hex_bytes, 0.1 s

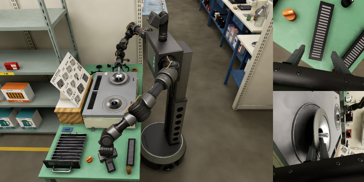R -201 1071 1495, -4 49 -87, -2 -87 -49, 8. L -225 1177 689, -11 96 27, 93 0 37, 74. Base. Camera 2120, -2 65 76, 100 4 0

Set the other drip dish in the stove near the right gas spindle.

7F77E180C800800800FFF80080080080080080053C800800800
